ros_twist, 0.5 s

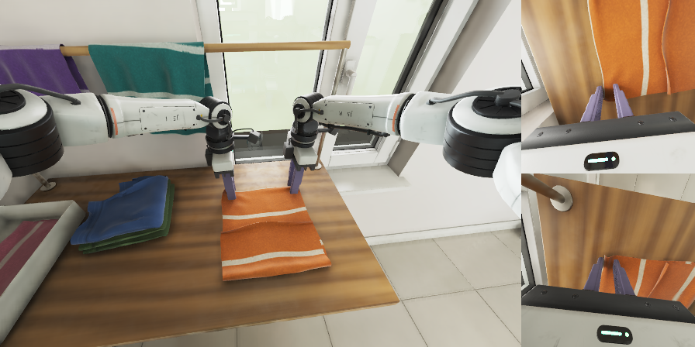R 594 -103 14, -2 4 -100, -99 -12 1, 24. L 571 91 14, 0 -5 -100, -99 -12 1, 26. Base. Head 0 42. Camera 153 0 466, 74 0 -67, 0 -100 0

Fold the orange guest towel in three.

right_twist: {linear: {x: -0.007, y: -0.001, z: 0.000}, angular: {x: 0.00, y: 0.00, z: 0.00}}
right_gripper: {position: 0.014}
left_twist: {linear: {x: -0.008, y: -0.001, z: 0.000}, angular: {x: -0.01, y: 0.00, z: 0.00}}
left_gripper: {position: 0.013}
cmd_vel: {linear: {x: 0.000, y: 0.000}, angular: {z: 0.000}}
head: {pan: 0.00, tilt: 0.00}
